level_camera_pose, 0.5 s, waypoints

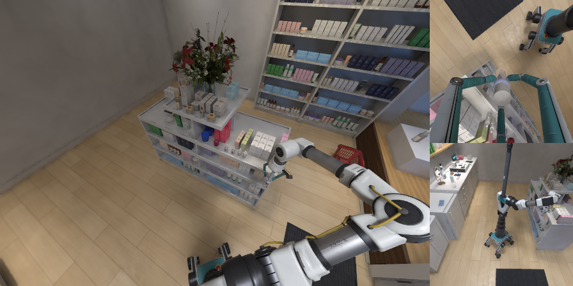R 319 800 406, 0 100 1, -100 0 5, 31, tips 0 -21 198, 19 11 199, -20 11 198. Base. Head -17 49. Camera 1854, 0 75 66, 100 1 0
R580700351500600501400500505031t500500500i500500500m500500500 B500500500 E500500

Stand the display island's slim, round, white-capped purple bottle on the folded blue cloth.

R572696329500600500400500497017t500515495i478487492m523487491
